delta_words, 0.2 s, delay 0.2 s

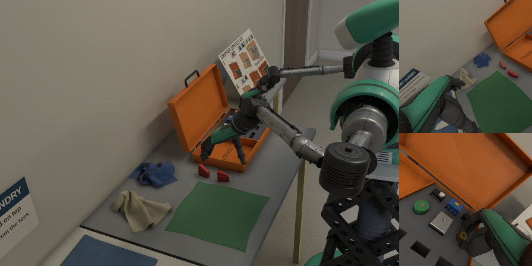R 160 981 1785, -1 100 -2, -93 -1 37, 12, tips 15 31 124, 24 58 126, 6 58 125, -10 43 56, -22 42 51. L 30 776 1147, 0 100 0, 90 0 -43, 96, tips 15 12 123, 21 -106 124, 4 -106 125, -13 -107 122, -28 -104 102. Base. Camera 1838, -3 51 86, 100 6 0

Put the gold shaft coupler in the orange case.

R down 8 close 12t502512496i498492497m500496499r500499500l501499501 L right 0 B500500500
